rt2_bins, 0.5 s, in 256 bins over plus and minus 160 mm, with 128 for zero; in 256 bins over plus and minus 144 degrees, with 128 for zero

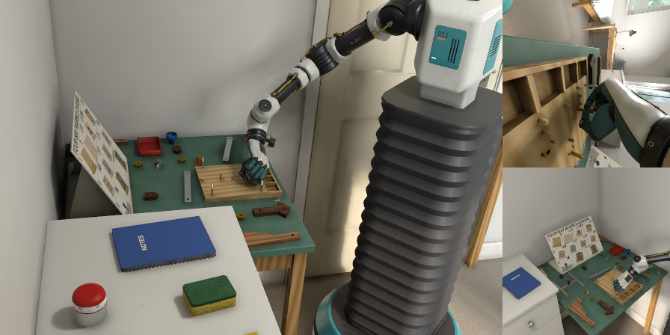R 374 -446 32, 68 -17 -71, 24 97 0, 0, tips 18 37 106, 19 53 108, 6 43 68, -10 41 61, -21 40 55. Base. Camera 1648 499 978, -71 -51 -49, -61 79 6

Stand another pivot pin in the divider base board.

0 128 128 125 128 128 128 255 128 128 128 128 128 128 128 128 128 128 128 128 128 128 128 128 128 128
